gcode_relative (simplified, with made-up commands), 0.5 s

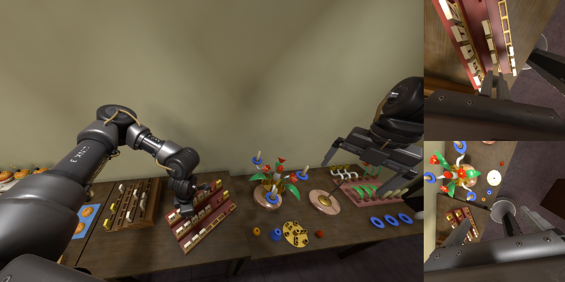R 450 -290 467, 0 0 -100, -59 -80 0, 110. L 382 174 172, 0 1 -100, -90 -43 0, 10. Camera 134 19 774, 76 17 -62, 22 -97 0

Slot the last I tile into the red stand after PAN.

T1 G91 G1 X0.0 Y-0.1 Z0.0
T2 G91 G1 X7.0 Y-65.5 Z-51.3 A-0.2 B-0.2 C19.7 S0.5
